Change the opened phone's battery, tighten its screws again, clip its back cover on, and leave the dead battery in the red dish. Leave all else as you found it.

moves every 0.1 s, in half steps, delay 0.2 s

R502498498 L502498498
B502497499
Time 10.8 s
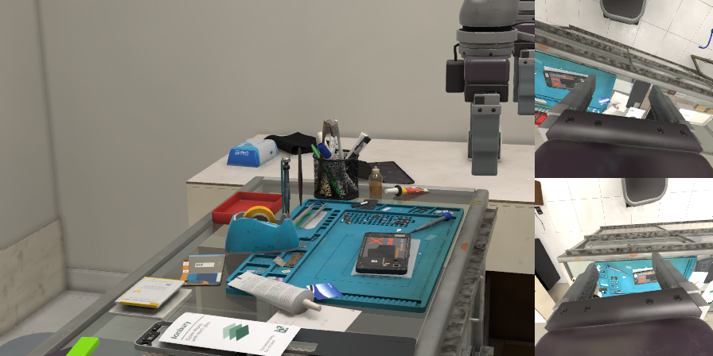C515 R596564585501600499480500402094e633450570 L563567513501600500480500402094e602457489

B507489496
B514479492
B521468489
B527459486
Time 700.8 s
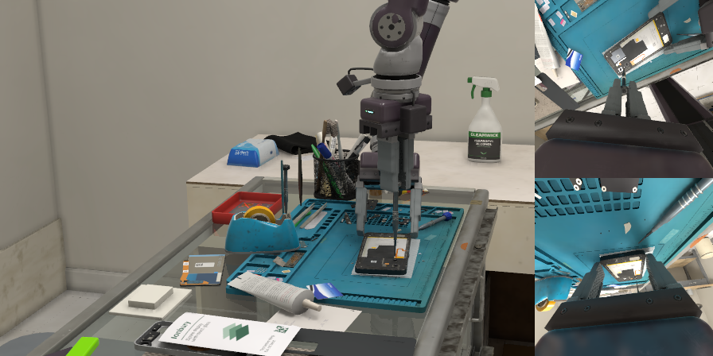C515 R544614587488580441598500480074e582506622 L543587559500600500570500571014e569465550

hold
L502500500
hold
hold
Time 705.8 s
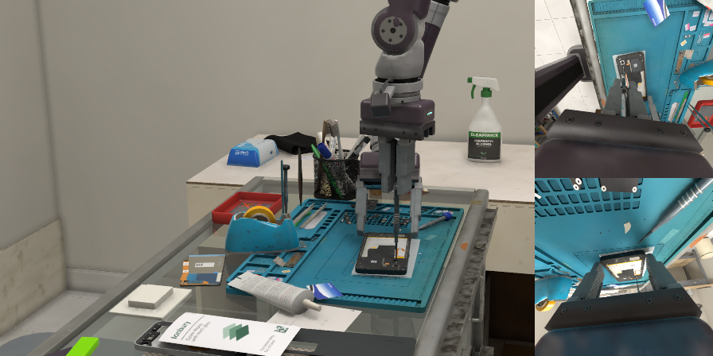C515 R544614587488580441598500480074e582506622 L544588559500600500407500537014e568466550

L504498500502386500500
L504498500502386500500
L502498500500384500500
L502498500500386500500
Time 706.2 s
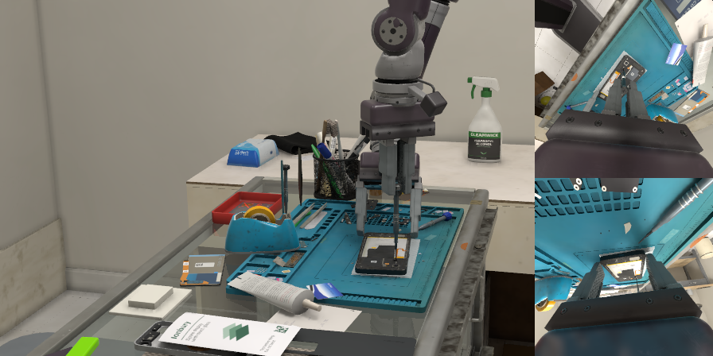C515 R544614587488580441598500480074e582506622 L544588559500600500410500456014e568466550

L502498500502386500500
L502498500502384500500
L502498500500384500500
L502498500500386500500
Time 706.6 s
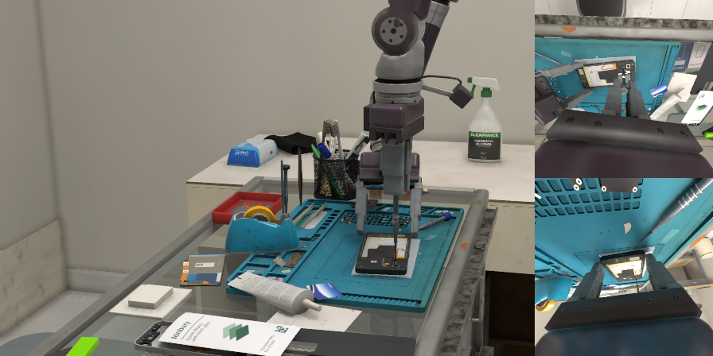C515 R544614587488580441598500480074e582506622 L544588559500600500472500404014e568466550

L502498502502386500500
L502498502502386500500
L504498500502384500500
L504498500500384500500
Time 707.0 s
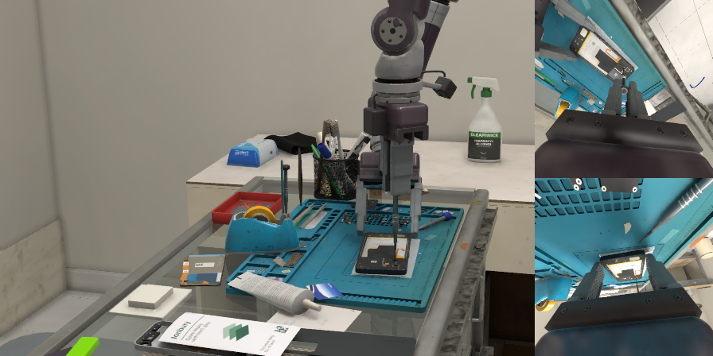C515 R544614587488580441598500480074e582506622 L544588559500600500552500415014e568466550

L502498500500384500500
L502498500500386500500
L502498500500386500500
L502498500500386500500
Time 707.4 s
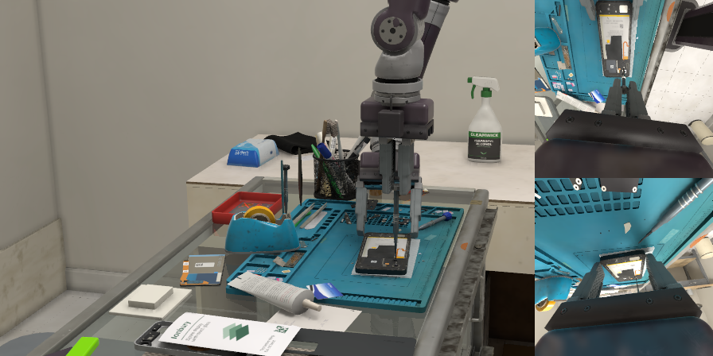C515 R544614587488580441598500480074e582506622 L544588559500600500598500482014e568466550

L502498500500386502500
L504498500500384502500
L504498500502392500500
L502500500502430500500
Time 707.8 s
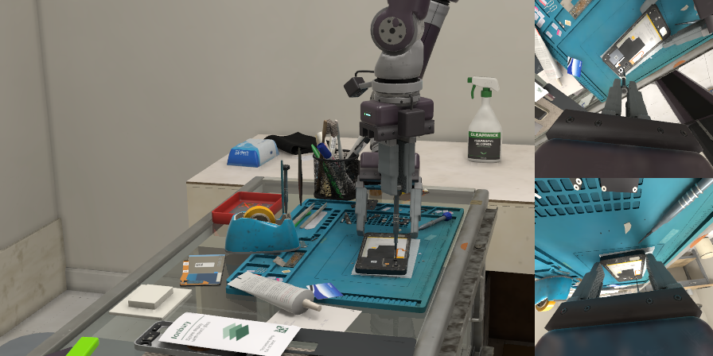C515 R544614587488580441598500480074e582506622 L544588559500600500580500561014e568466550

hold
L502500500498496500500
hold
hold
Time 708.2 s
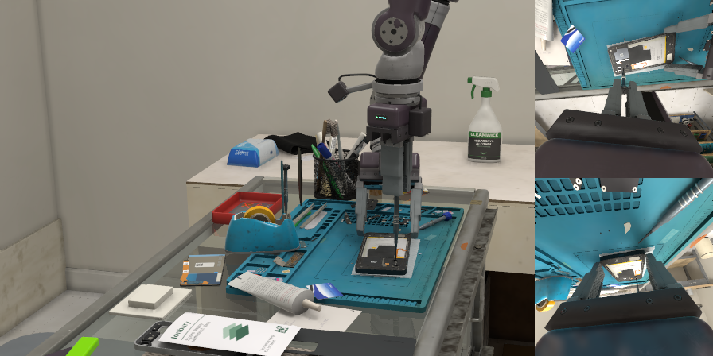C515 R544614587488580441598500480074e582506622 L544589559500600500557500582014e568466550

hold
L504500500
hold
L504502500
L504502500
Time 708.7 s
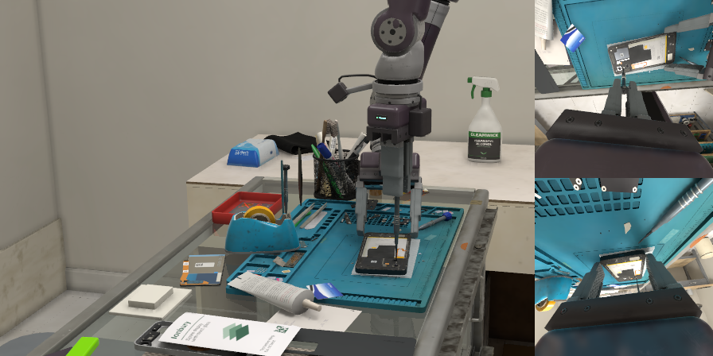C515 R544614587488580441598500480074e582506622 L544589559500600500557500582014e568467550

hold
hold
hold
L502498500
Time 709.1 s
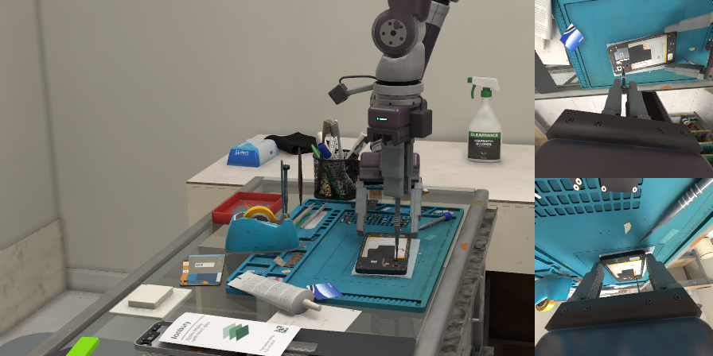C515 R544614587488580441598500480074e582506622 L544589559500600500557500582014e568467550

L502496500
L502494500
L502496502
hold
L502500502
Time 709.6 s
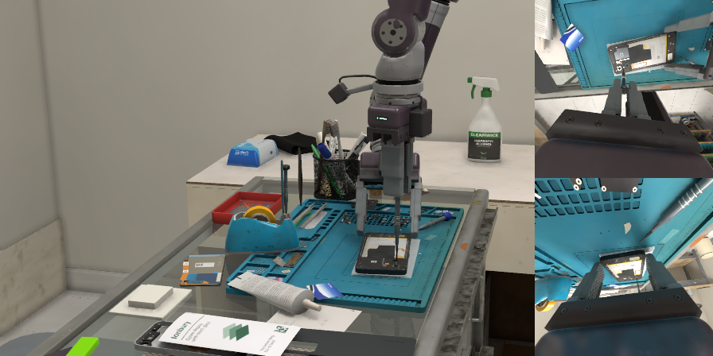C515 R544614587488580441598500480074e582506622 L544589559500600500557500582014e568466550

L502502500
L502504500
hold
hold
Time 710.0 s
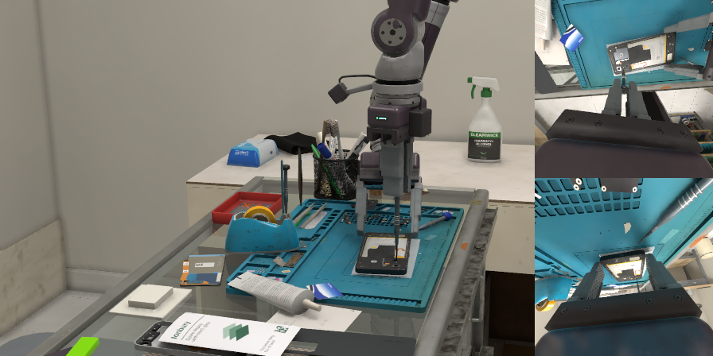C515 R544614587488580441598500480074e582506622 L544589559500600500557500582014e568467551

hold
L502500500500506500500
L504500500500546500500
L504500498500588500500
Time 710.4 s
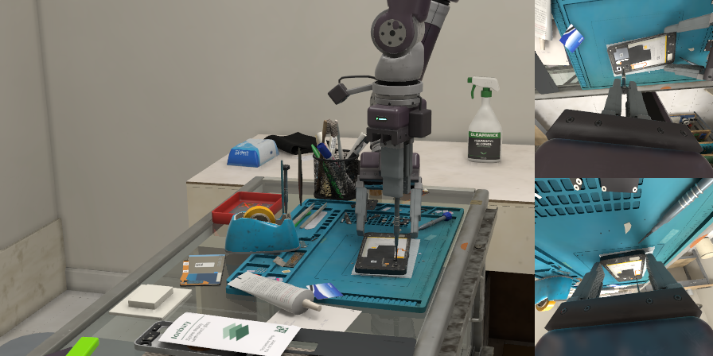C515 R544614588488580441598500480074e582506622 L544589559500600500558500581014e568467551

L504500498500610500500
L502500498500616500500
L502500500500618500500
L502500500500618500500
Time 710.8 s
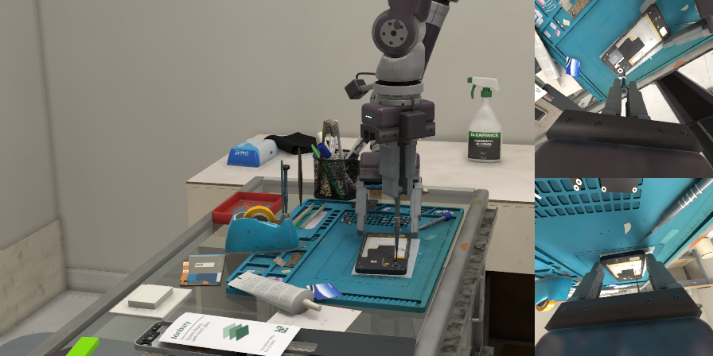C515 R544614588488580441598500480074e582506622 L544589559500600500597500524014e568467550

L502500500500616500500
L502500500500616500500
L502500500500614502500
L502500500500614502500
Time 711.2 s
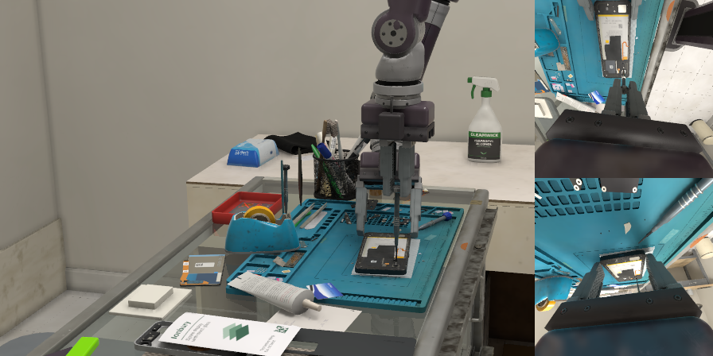C515 R544614588488580441598500480074e582506622 L544589559500600500582500443014e568467550

L502500500500616500500
L502500500500618500500
L502500500500616500500
L502500500498614500500
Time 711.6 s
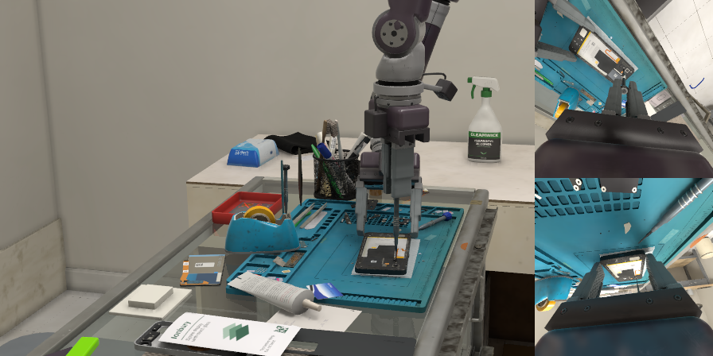C515 R544614588488580441598500480074e582506622 L544589559500600500513500401014e568467550

L502500500498616502500
L502500500500616502500
L502500500500616500500
L502500500498616500500
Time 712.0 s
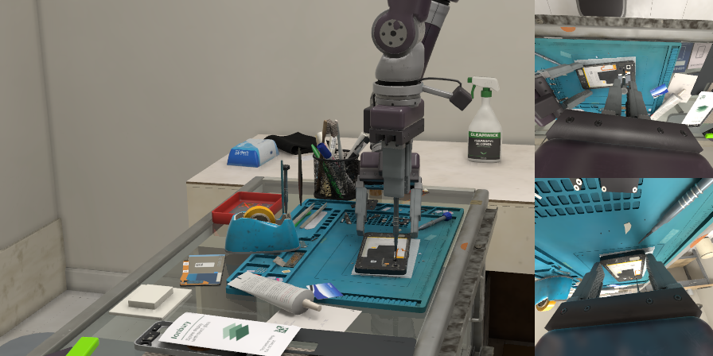C515 R544614588488580441598500480074e582506622 L544589559500600500435500424014e568467550

L502500500498616500500
L502500500500614500500
L502500500500614500500
L504500500500616502500
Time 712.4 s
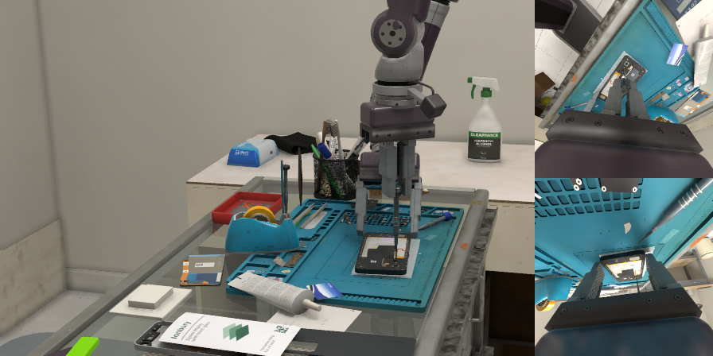C515 R544614588488580441598500480074e582506622 L544589559500600500400500497014e567467550

L504500500500616502500
L502500500500616500500
L502500502500614500500
L502500502500608500500
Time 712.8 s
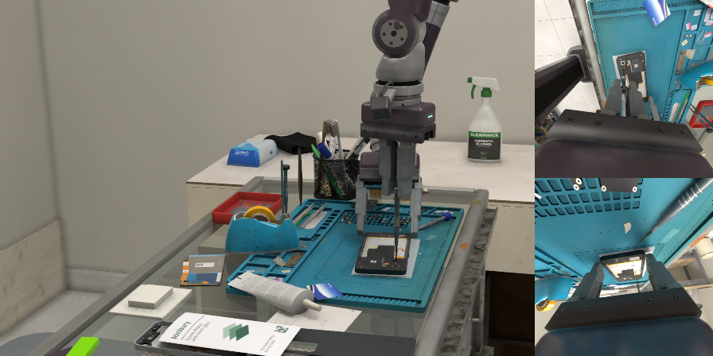C515 R544614587488580441598500480074e582506622 L544589559500600500431500572014e568467550

L502496500500570500500
L502492500500518500500
L502492500500458502500
L504494500500412502500
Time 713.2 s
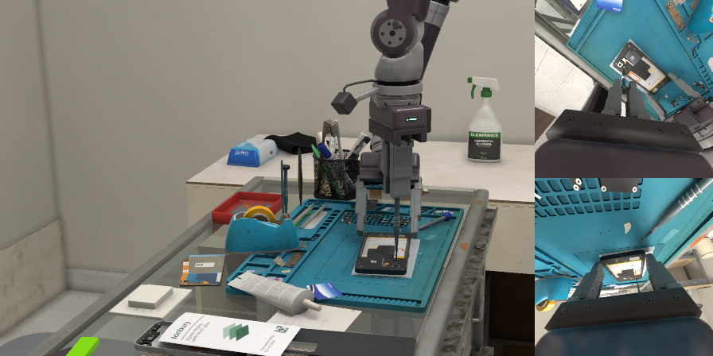C515 R544614587488580441598500480074e582506622 L544589559500600500473500596014e568466550

L504498500502388500500
L502498500502386500500
L502498500500386500500
L502498500500384498500
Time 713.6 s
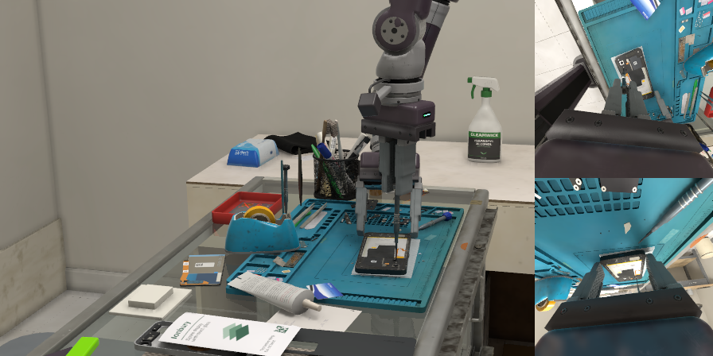C515 R544614587488580441598500480074e582506622 L544588559499600500417499556014e568466550

L504498500500386498500
L504498500500386500500
L502498500500384500500
L502498500502386500500
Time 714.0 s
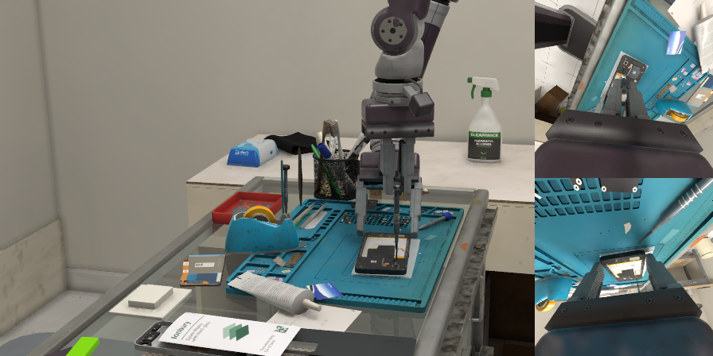C515 R544614587488580441598500480074e582506622 L544588559500600500403500475014e568466550

L502500500502386500500
L504500500500386500500
L504498500500384500500
L504498500500384500500
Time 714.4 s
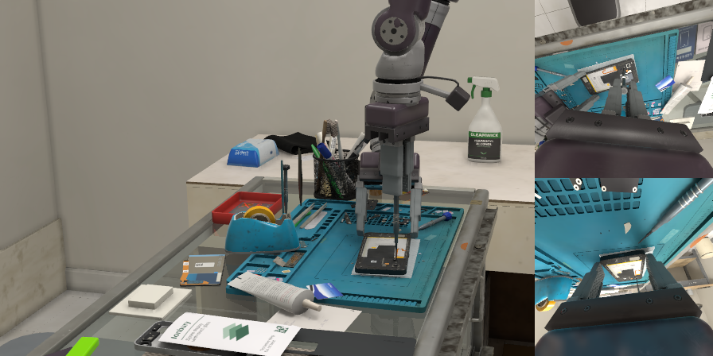C515 R544614587488580441598500480074e582506622 L544588559500600500453500412014e568466550

L502498500502386500500
L502498500502386500500
L502498500500386500500
L504498500500386500500
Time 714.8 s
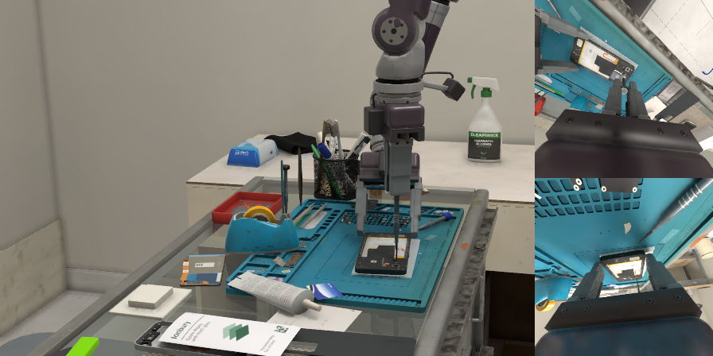C515 R544614587488580441598500480074e582506622 L544588559500600500534500406014e568466550

L504498502500386500500
L502498502502384500500
L502498500502384500500
L502498500500386500500
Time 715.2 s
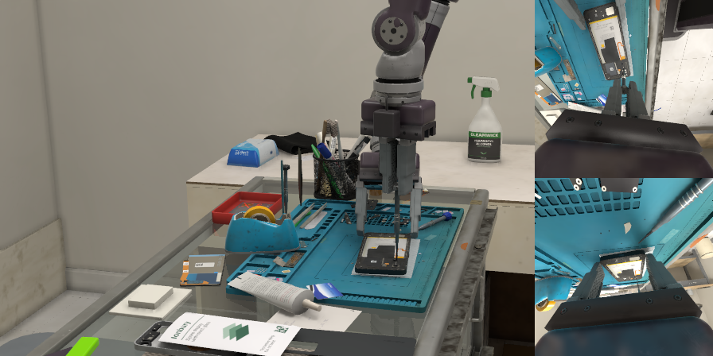C515 R544614587488580441598500480074e582506622 L544588559500600500593500462014e568466550

L502498500500384500500
L502498500500384502500
L502498500500384502500
L504498500500392500500
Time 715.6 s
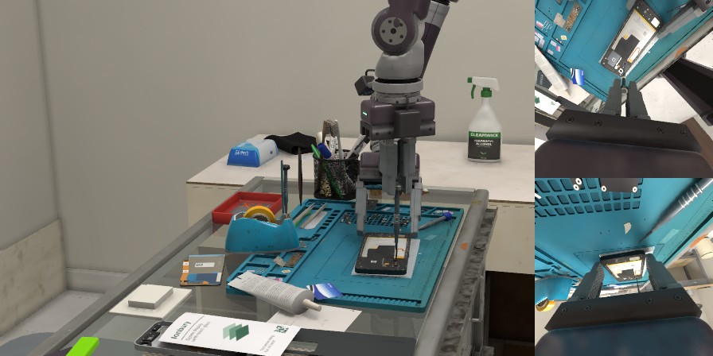C515 R544614587488580441598500480074e582506622 L544588559500600500590500543014e568466550

L502498500500432500500
L502500500500474500500
hold
hold
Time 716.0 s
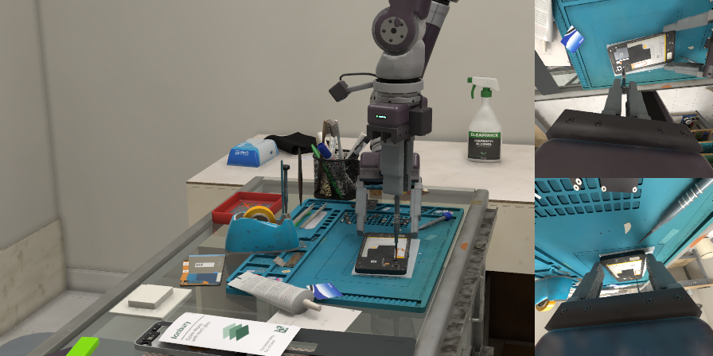C515 R544614587488580441598500480074e582506622 L544588559500600500557500582014e568466550

L502498500500500500500
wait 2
L504500500
L504502500
L502502500
L502502500
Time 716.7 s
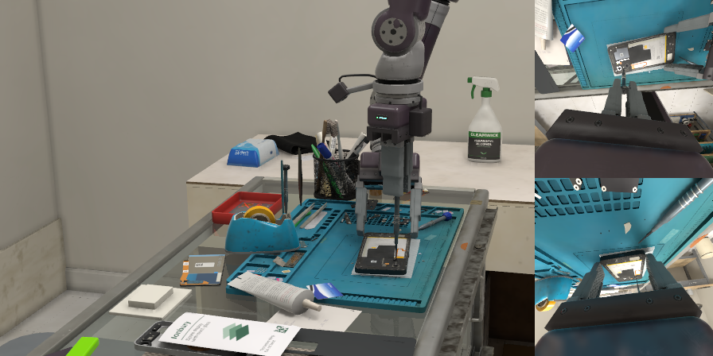C515 R544614587488580441598500480074e582506622 L544589559500600500557500582014e568467550

hold
hold
hold
L502502500
L502502500500506500500
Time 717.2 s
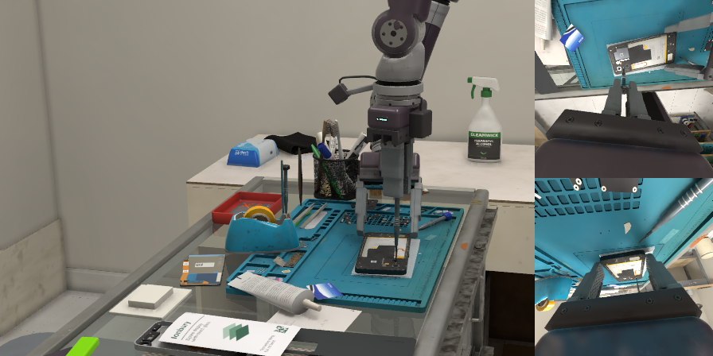C515 R544614587488580441598500480074e582506622 L544589559500600500557500582014e568467550

L502502500500546500500
L502502500500588500500
L502502500500612500500
L504502500500616500500
L504502500500616500500
